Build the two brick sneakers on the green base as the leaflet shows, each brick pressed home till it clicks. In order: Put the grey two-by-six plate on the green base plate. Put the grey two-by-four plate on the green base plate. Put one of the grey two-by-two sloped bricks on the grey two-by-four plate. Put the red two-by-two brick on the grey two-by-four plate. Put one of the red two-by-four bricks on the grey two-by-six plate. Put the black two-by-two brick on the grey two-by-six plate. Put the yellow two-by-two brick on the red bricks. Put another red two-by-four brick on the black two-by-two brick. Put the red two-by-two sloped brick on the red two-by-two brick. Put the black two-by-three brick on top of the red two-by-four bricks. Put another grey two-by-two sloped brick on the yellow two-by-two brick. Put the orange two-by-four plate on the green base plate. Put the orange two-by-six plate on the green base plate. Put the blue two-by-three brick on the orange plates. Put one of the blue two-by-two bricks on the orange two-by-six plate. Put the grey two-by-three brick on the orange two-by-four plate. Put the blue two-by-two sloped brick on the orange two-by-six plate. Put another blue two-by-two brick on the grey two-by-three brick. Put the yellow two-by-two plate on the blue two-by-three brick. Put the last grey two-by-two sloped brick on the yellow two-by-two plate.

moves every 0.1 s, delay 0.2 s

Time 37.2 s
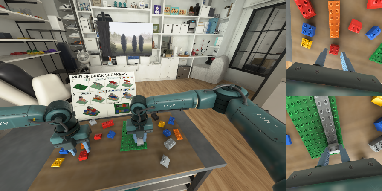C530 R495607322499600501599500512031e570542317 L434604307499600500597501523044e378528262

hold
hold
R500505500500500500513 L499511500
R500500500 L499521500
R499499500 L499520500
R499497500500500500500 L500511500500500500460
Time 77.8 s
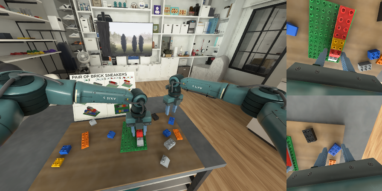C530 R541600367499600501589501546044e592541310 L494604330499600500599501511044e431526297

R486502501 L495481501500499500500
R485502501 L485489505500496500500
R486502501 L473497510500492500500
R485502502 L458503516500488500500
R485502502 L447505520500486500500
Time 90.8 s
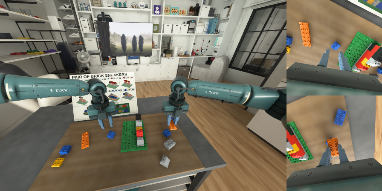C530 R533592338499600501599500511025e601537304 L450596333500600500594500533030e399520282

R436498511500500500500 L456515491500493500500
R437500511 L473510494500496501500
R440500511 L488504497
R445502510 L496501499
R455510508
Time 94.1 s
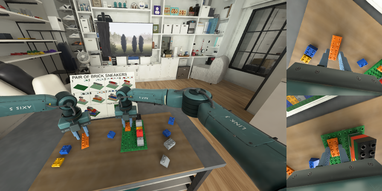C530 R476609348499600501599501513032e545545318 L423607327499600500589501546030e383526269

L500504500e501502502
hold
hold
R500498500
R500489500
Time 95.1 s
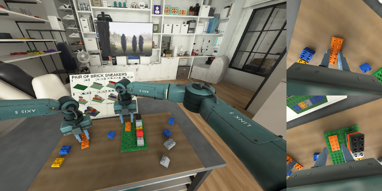C530 R476598348499600501599501513044e546541318 L423611327499600500589501546025e384527271

R528486505500507500500 L516477500500503500500
R541496507500510500500 L529478500500506500500
R554501509499512500500 L545486500500508500500
R561503510499513500500 L556495500500510500500
R563509511500514500500e551501492 L562500500500512500500
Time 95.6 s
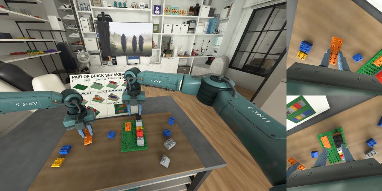C530 R490588350499600501600501502044e557534318 L432602327499600500591501541025e386524272

R564516511500515500500e549504489 L564500500500512500500
R564520511499515500500 L563500500500511500500
R563522510499514500500 L560501500500511499500e543498524
R556522509500512499500 L548506500500509499500e535502518
R547521508500511499500 L536511500500507499500
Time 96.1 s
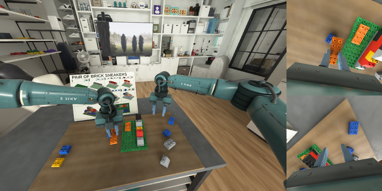C530 R524595357499600500597502475044e584537313 L465602328498600500598502521025e405522287

R533516506500508499500 L521514500500504499500
R520511504500505500500 L509513500
R509505501
L500502500
hold
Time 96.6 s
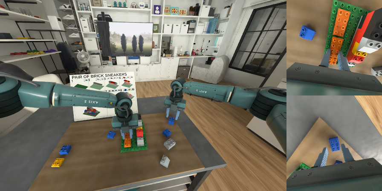C530 R543604360499600500592501460044e597541307 L479608328499600500599501512025e418525294

hold
hold
L498503503
L497506505
L496505504
hold
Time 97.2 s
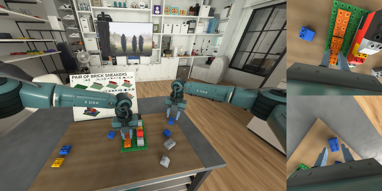C530 R544604360499600500592501460044e597541307 L478609329499600500599501512025e418525294

L501500500
L504501500
L503506499
L500511498
L499517498
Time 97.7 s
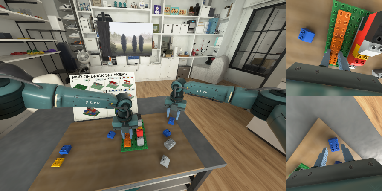C530 R544604360499600501592501461044e597541307 L478609329499600500599501512025e419526294

L499522498
L499521498
hold
hold
R500512502 L499510498499501500519
R500522503 L500502498
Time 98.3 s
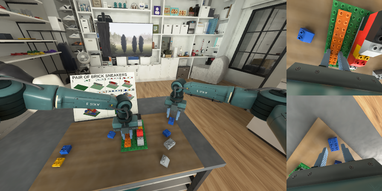C530 R544604360499600501592501461044e597541307 L478610330499600501599501512025e419527295

R500520502 L500500499
R500511500500500500460
R500505499501500500460
R500503500500500500461
L500500500
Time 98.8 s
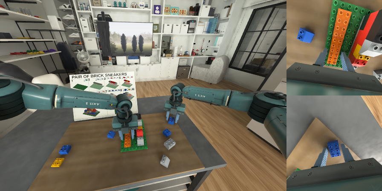C530 R544611360499600500592501461039e597544307 L478610329499600500599501511044e419527294

hold
L499496500
L497492500
L492487498
R500500500 L485484497
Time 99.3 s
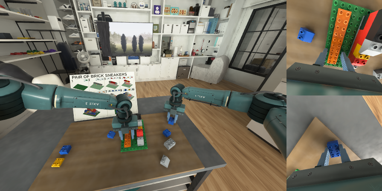C530 R543611360499600500592501461030e596544307 L478609329499600500599501511044e418526294

R499494500 L476486495
R495486498500499500500 L469490493
R484476495500496500500 L461496492
R472470491500493500500 L454500491e466496478
R458467487500491500500 L451502489
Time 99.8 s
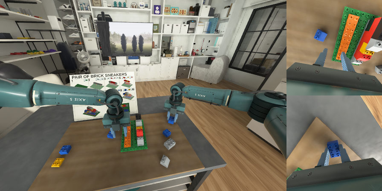C530 R543609360499600500592501461030e596543307 L468602326499600500599501511044e409522289

R447468483500488500500 L450501489500501501500
R441469482500486500500e465482514 L450502490
R438472481500486500500 L450502490
R438482480500486500500 L450502489
R438492480500486500500 L450502489
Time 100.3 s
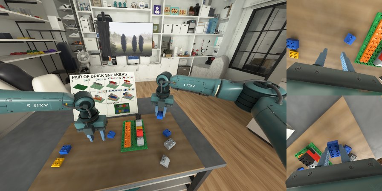C530 R520592352499600501598501479030e584536313 L443603321499600500599501511044e390522275

R440497481500486500500 L453502490500501500500e477505467
R444501482500487500500 L458502491
R454509485500489501500 L466501492e485510476
R465518489500492501500 L473501494e488514481
R480532495500495500500 L481502497
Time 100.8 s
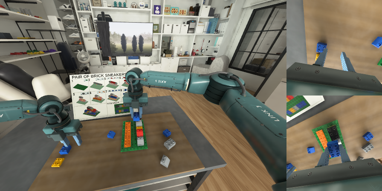C530 R488587341500600500600500505030e559532318 L418604315500600500600500509044e376526257

R492542498 L488501498
R499536500
R500524500 L499500500
R500512500
hold
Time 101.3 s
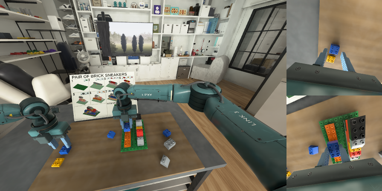C530 R477603338500600500599500513030e550541318 L408604313500600500600500510044e372530250

hold
hold
R500503500
R500506500500499500500
R501505501
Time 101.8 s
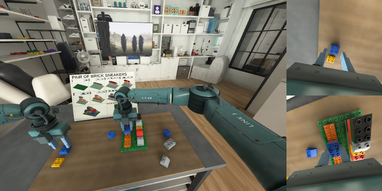C530 R477606338499600500599501513030e550542318 L408604313499600500600501510044e372530250

R502501503
R500500502
R498500499
R498504498
R500508499
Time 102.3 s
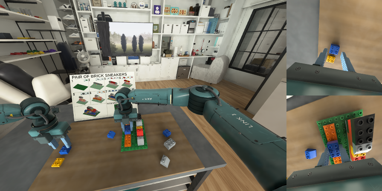C530 R478607339500600500599500514030e550543318 L408604313499600500600501510044e372530250

R501512499
R501515499
hold
hold
hold
